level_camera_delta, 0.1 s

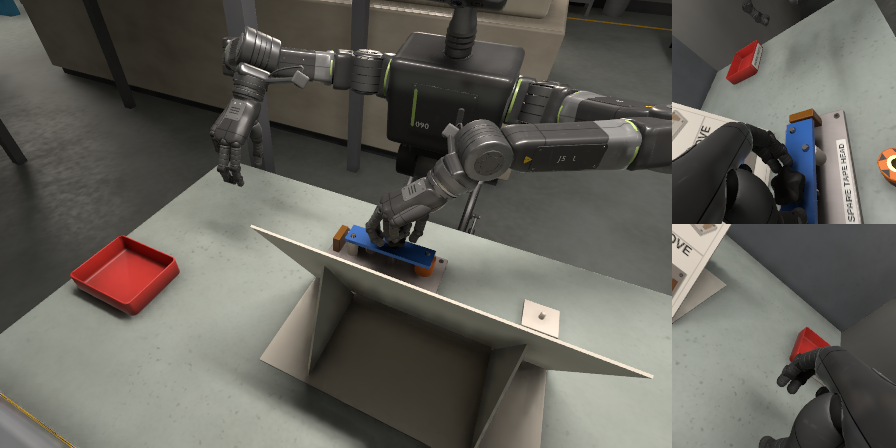R -176 434 628, 0 100 0, -44 0 -90, 54, tips 15 12 125, 23 81 125, 6 81 125, -10 40 66, -22 39 60. L 117 491 496, 1 100 0, 100 -1 0, 45, tips 15 -16 124, 24 -76 125, 6 -77 126, -10 -40 63, -22 -40 56. Base. Camera 1426, 1 68 73, 100 -1 0

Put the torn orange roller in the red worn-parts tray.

R500500500500500500501t501499500i500499500m500499500r500500500l500500499 L500499500499458501499t500499500i500500500m500500499r500500502l500500501 B500500500
